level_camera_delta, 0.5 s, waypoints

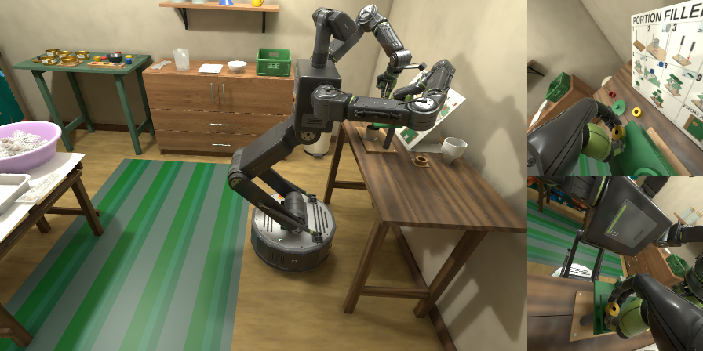R 590 488 1134, 0 100 0, -85 0 52, 19, tips 14 28 124, 23 63 125, 5 61 125, -10 43 56, -22 42 51. L 596 479 1303, -1 100 0, -16 0 -99, 20, tips 15 -29 125, 24 -64 125, 7 -63 125, -10 -43 56, -22 -42 51. Base. Camera 1476, 2 60 80, 100 -3 0

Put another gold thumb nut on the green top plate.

R500503499499500500485t503517496i498489496m501493497r500500500l500500501 L500513500500500500485t501484496i499508498m499505498r500500500l501501500 B500500500
